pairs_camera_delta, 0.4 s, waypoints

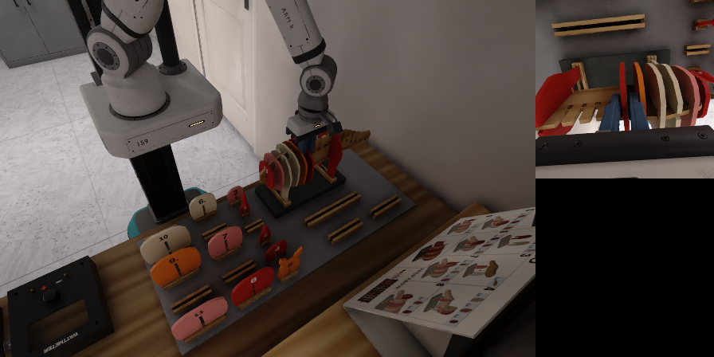R 100 -70 802, -3 66 75, -84 38 -38, 12. Base. Camera 1495, 3 -67 -74

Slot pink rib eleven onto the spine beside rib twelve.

position x=-1 y=-21 z=-30 rotation rx=+0.0 ry=+1.2 rz=+1.3 | base forward=+0 left=+0 turn_left=+0.0
